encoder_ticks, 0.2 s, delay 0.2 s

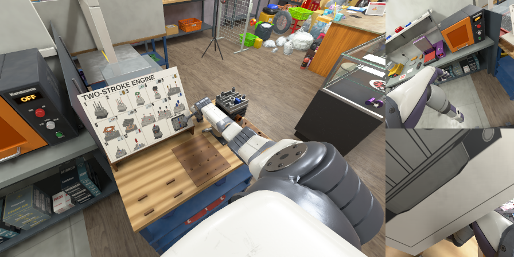R joints 30 35 -8 46 19 -41 -4, 613 -595 17, -6 -30 -95, 98 -21 0, 11, tips 17 28 106, 18 64 108, 7 44 68, -10 40 60, -21 40 54. L joints -13 67 52 117 85 -95 16, 395 466 425, 0 -17 -98, -100 -1 0, 96, tips 15 12 123, 21 -106 124, 4 -106 125, -13 -107 122, -28 -104 102. Torso joints 813. Base. Head -44 47. Camera 107 -55 725, 49 -48 -73, -70 -72 0
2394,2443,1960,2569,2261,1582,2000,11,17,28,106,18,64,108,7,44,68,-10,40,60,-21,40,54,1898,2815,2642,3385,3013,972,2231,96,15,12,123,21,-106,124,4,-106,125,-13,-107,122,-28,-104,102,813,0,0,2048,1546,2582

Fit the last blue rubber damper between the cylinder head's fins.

2388,2449,1963,2593,2262,1564,2004,0,18,42,100,21,49,100,7,44,65,-10,41,57,-21,40,52,1898,2814,2643,3385,3013,971,2230,96,15,12,123,21,-106,124,4,-106,125,-13,-107,122,-28,-104,102,813,0,0,2048,1547,2582
